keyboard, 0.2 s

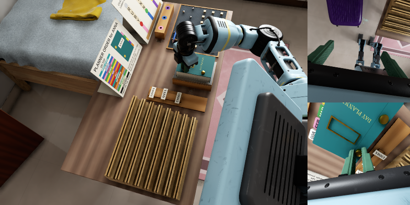R 55 923 615, 0 100 -2, 50 -1 -86, 15. L -34 648 -67, 0 100 0, 28 0 96, 110. Base. Camera 1036, -8 89 44, 100 9 0

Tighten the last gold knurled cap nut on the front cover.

R> x3
